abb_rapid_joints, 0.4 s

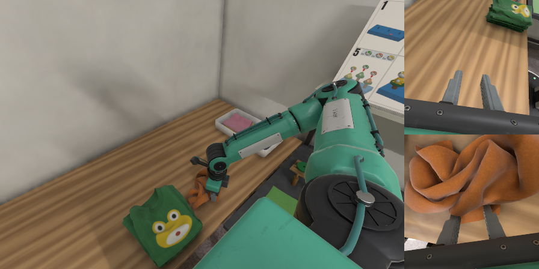R joints 83 75 -120 122 67 -61 26, 391 -388 774, -1 0 -100, 46 -89 0, 37. L joints 94 79 -115 104 147 -50 -89, 514 345 941, 14 -81 -57, -98 -18 1, 30. Torso joints 639. Base. Head -43 40. Camera 115 -57 1440, 56 -52 -65, -68 -73 0
T_ROB_R: MoveAbsJ [82.6,75.0,-120.1,121.8,66.6,-60.7,26.3], vmax, fine, tool0;
T_ROB_R: g_MoveTo 37.2;
T_ROB_L: MoveAbsJ [93.9,79.5,-115.4,103.7,147.1,-49.9,-89.2], vmax, fine, tool0;
T_ROB_L: g_MoveTo 30.3;
Set_torso [639.2];
Set_base [0.0,0.0,0.0];
Set_head [-43.0,40.2];

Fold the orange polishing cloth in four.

T_ROB_R: MoveAbsJ [82.3,74.6,-120.2,121.4,66.2,-60.4,26.5], vmax, fine, tool0;
T_ROB_R: g_MoveTo 33.1;
T_ROB_L: MoveAbsJ [93.8,79.3,-115.5,103.5,147.1,-49.9,-89.2], vmax, fine, tool0;
